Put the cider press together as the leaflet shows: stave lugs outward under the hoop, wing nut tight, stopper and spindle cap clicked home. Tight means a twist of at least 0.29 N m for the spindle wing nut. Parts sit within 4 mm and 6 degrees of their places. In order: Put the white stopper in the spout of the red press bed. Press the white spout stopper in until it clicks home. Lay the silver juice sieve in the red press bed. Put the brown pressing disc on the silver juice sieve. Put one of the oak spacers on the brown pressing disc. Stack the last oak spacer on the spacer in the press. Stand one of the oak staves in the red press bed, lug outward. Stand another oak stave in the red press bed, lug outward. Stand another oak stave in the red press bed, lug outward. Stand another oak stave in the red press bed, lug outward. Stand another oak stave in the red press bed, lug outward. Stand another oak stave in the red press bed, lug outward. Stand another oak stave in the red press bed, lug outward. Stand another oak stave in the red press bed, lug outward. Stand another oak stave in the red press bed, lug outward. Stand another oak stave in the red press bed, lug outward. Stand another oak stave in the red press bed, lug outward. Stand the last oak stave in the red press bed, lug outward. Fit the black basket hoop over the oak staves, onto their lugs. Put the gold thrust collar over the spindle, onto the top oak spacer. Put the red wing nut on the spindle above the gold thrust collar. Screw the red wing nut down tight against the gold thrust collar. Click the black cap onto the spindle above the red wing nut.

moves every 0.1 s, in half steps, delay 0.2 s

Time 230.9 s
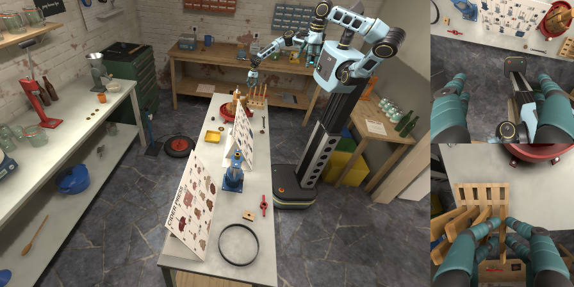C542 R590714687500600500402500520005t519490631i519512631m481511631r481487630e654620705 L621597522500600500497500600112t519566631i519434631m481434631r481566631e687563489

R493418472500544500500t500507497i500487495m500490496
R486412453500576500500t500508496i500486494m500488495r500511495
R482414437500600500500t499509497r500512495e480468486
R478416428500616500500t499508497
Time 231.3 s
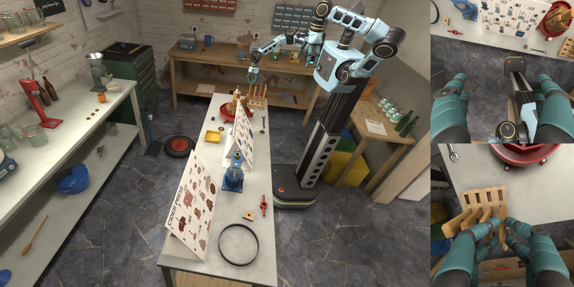C542 R589700683499600500409500542004t519491631i519511631m481511631r481488630e656616706 L621597522500600500497500600112t519566631i519434631m481434631r481566631e687563489

R478418424499620498500
R476418425499622498500
R479418426500622500500
R479416426500624500500e464460462
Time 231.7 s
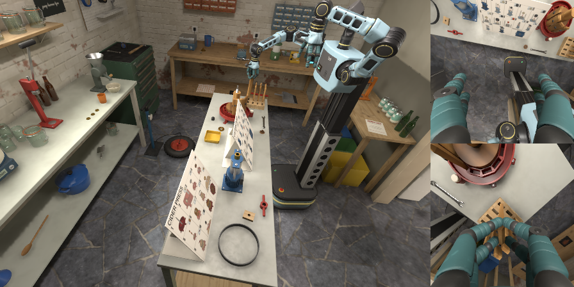C542 R585686670500600500460500592000t519494629i519507630m481511631r481488630e651610703 L621597522500600500497500600112t519566631i519434631m481434631r481566631e687563489

R479416426500624500500t500505498
R477416427500624500500
R477418427500622500500
R478420428500618500500
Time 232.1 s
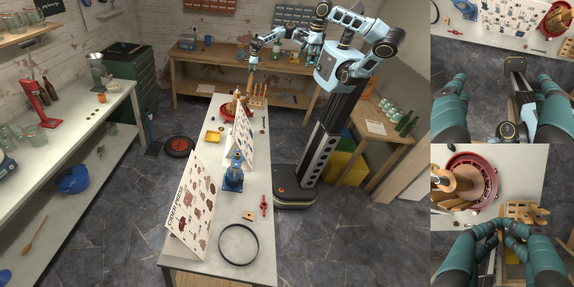C542 R581673659500600500525500597000t519495629i519507630m481511631r481488630e647605698 L621597522500600500497500600112t519566631i519434631m481434631r481566631e687563489

R481426434498610501500e471460450
R485440447498590501500
R490456462500566500500
R497476479500538500500
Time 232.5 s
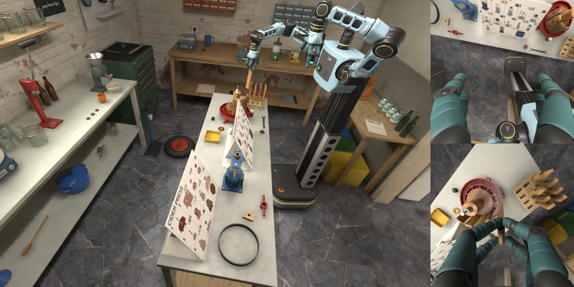C542 R577659646500600500582500557000t519495629i519507630m481511631r481488630e641598690 L621597522500600500497500600112t519566631i519434631m481434631r481566631e687563489

R500488491
hold
hold
hold
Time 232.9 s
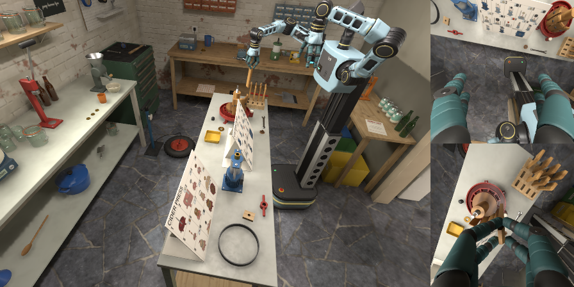C542 R575655642500600500593500537000t519495629i519507630m481511631r481488630e639595685 L621597522500600500497500600112t519566631i519434631m481434631r481566631e687563489

hold
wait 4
R504500503
hold
hold
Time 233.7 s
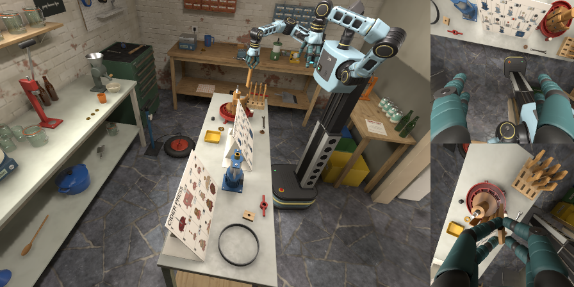C542 R575655642500600500593500537000t519495629i519507630m481511631r481488630e639595685 L621597522500600500497500600112t519566631i519434631m481434631r481566631e687563489

hold
R508510489498506501500
R511526481498512501500
R508560480
R504590485500506500500
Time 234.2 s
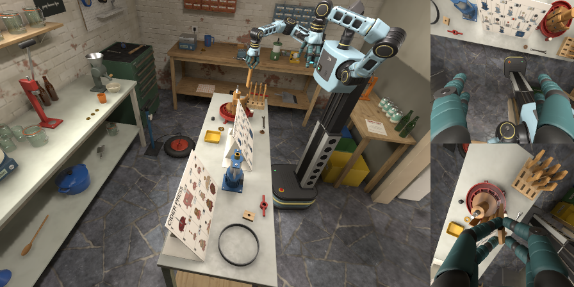C542 R576656642500600499594500535000t519495629i519507630m481511631r481488630e639596686 L621597522500600500497500600112t519566631i519434631m481434631r481566631e687563489

R501610488
R497616490
R497612490e477542480
R496602491e478540478
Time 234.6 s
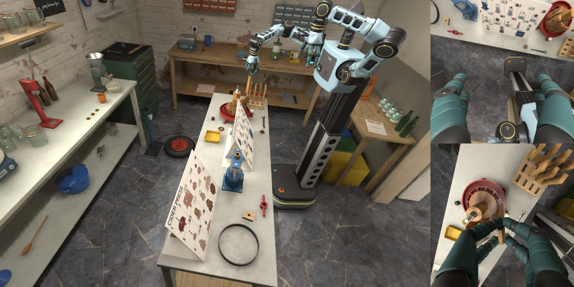C542 R576670639500600500595500532000t519495629i519507630m481511631r481488630e637600685 L621597522500600500497500600112t519566631i519434631m481434631r481566631e687563489

R498584492e480536478
R499564494e485532483
R500538496e493518490
hold
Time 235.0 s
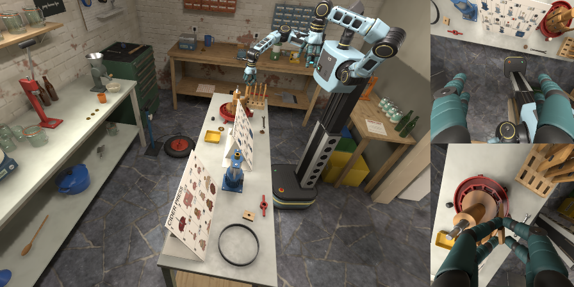C542 R575690637501600499595500532000t519495629i519507630m481511631r481488630e632609680 L621597522500600500497500600112t519566631i519434631m481434631r481566631e687563489

hold
hold
hold
hold
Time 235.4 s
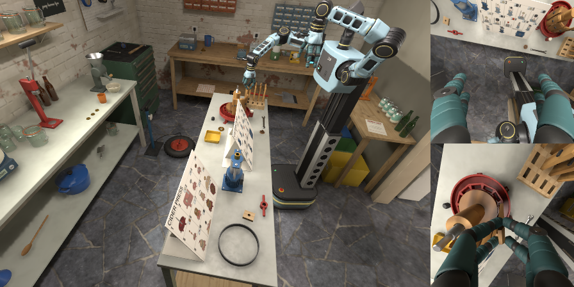C542 R575693637500600499595500532000t519495629i519507630m481511631r481488630e632609680 L621597522500600500497500600112t519566631i519434631m481434631r481566631e687563489

hold
R502500499
R501504497
R499506498
R498506496
R498506496
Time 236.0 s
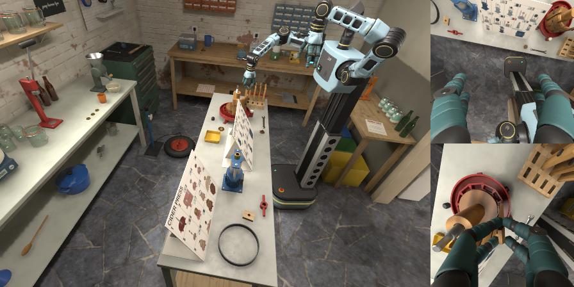C542 R574694637500600499595500532000t519495629i519507630m481511631r481488630e632610679 L621597522500600500497500600112t519566631i519434631m481434631r481566631e687563489

R498506496
R499508498
R501510497
R502510499
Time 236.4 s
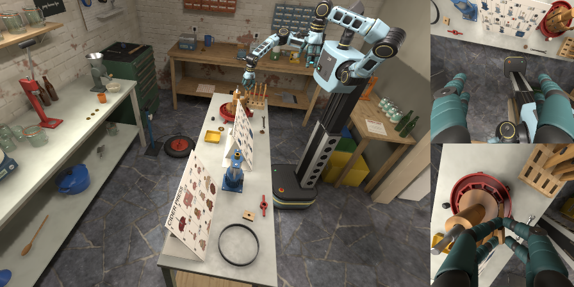C542 R574695636500600499595500532000t519495629i519507630m481511631r481488630e631611679 L621597522500600500497500600112t519566631i519434631m481434631r481566631e687563489

R503512501
R503512501
R503512501
R503512501
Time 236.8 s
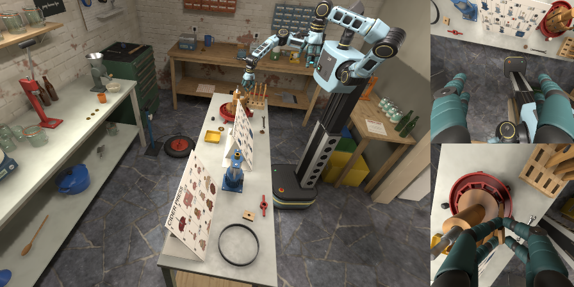C542 R574697636500600499595500532000t519495629i519507630m481511631r481488630e631612678 L621597522500600500497500600112t519566631i519434631m481434631r481566631e687563489

R503512501
R503512501
R504512500
R504512500
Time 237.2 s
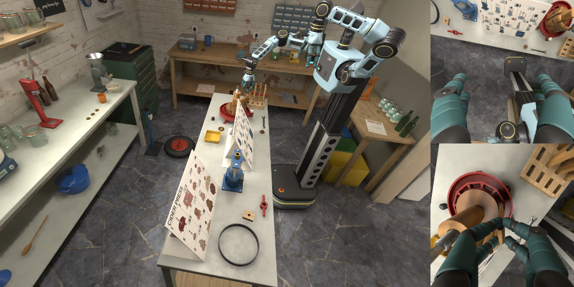C542 R573700636500600499595500532000t519495629i519507630m481511631r481488630e630613677 L621597522500600500497500600112t519566631i519434631m481434631r481566631e687563489

R503512501
R503512501
R503512501
R503512501
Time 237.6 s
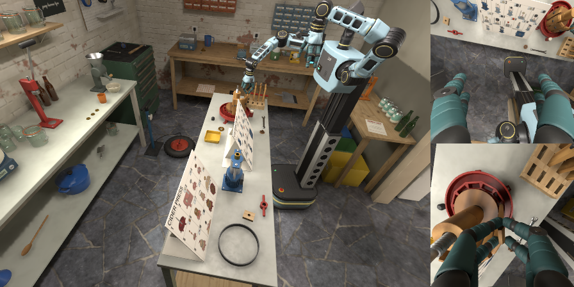C542 R574702636500600499595500532000t519495629i519507630m481511631r481488630e630614677 L621597522500600500497500600112t519566631i519434631m481434631r481566631e687563489

R503512501
R503510501
hold
hold
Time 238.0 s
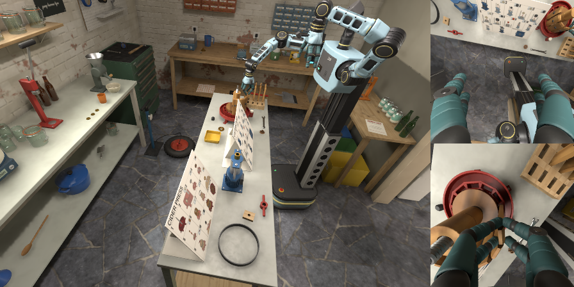C542 R574705636500600499595500532000t519495629i519507630m481511631r481488630e630616677 L621597522500600500497500600112t519566631i519434631m481434631r481566631e687563489

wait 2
Rt500503498i500492496m500489495r500510496
Rt500497500i500500499m500497498r500504498
Rt500489501i500509501m500505500r500496500
Rt499488502i500512502m500507501r500494501
Rt499489502i500511502m500508501r500494501
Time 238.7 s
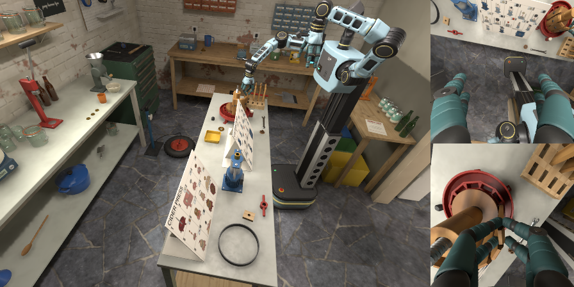C542 R574705636500600499595500532000t519494629i519507629m481511630r481487630e630616676 L621597522500600500497500600112t519566631i519434631m481434631r481566631e687563489

Rt500495501i500506501m500505501r500496501
Rm500502500
hold
R503486501
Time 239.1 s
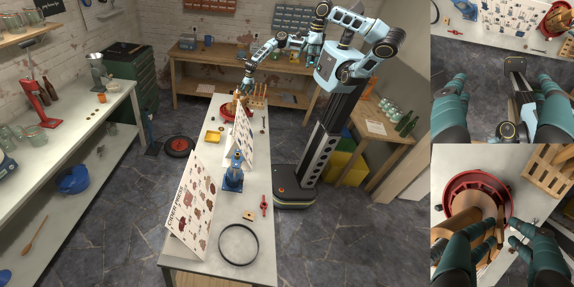C542 R574705636500600499595500532021t518481631i519518631m481518631r481482631e630616676 L621597522500600500497500600112t519566631i519434631m481434631r481566631e687563489

R503466501500498500500
R504452503500488500500
R507452510500474500500
R516464523500452500500
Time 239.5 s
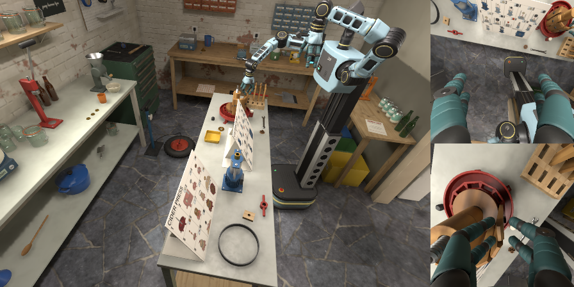C542 R574702636500600499595500532022t519481631i519519631m481519631r481481631e630614678 L621597522500600500497500600112t519566631i519434631m481434631r481566631e687563489

R527476547500428500500
R540486567500408500500
R549492585500394500500e547494568
R553496594500386500500e554494569
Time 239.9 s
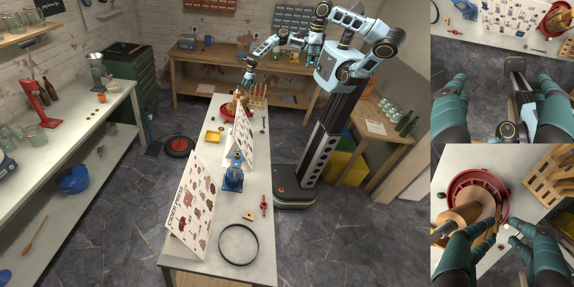C542 R577696641500600499579501561022t519481631i519519631m481519631r481481631e635611685 L621597522500600500497500600112t519566631i519434631m481434631r481566631e687563489

R555498598500382500500
R557500597500380500500
R554502596502380499500
R554506592502380499500
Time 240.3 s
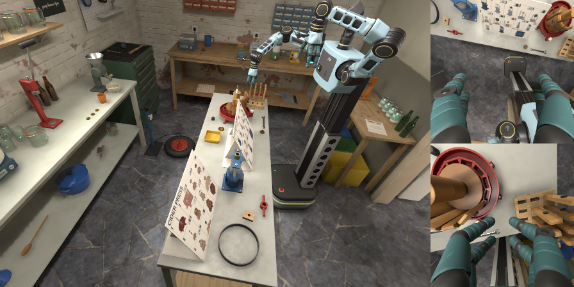C542 R584695655499600499530501595022t519481631i519519631m481519631r481481631e643610696 L621597522500600500497500600112t519566631i519434631m481434631r481566631e687563489

R552510588501382497500
R547516582501384497500
R543522573502386499500
R535528557500396500500
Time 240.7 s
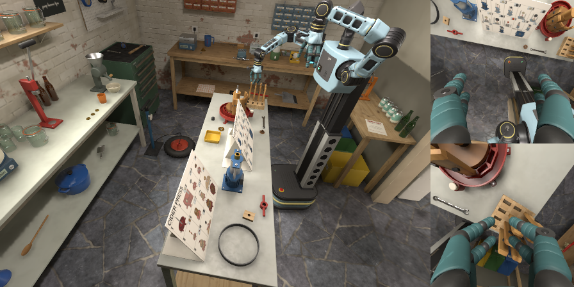C542 R593696672500600499458501591022t519481631i519519631m481519631r481481631e657613706 L621597522500600500497500600112t519566631i519434631m481434631r481566631e687563489

R525532541500412500500
R517534525500430500500
R510536511502444499500
R504530503502460499500
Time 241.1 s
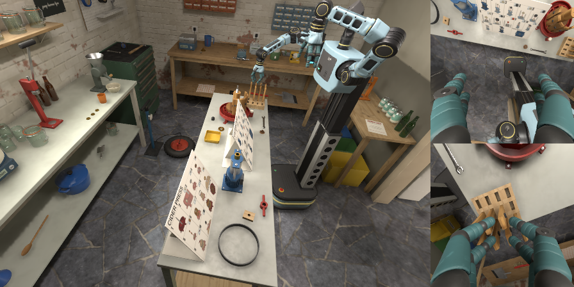C542 R600702684500600499409501542022t519481631i519519631m481519631r481481631e665617711 L621597522500600500497500600112t519566631i519434631m481434631r481566631e687563489

R502516499500478500500
hold
hold
R504498498501500502500
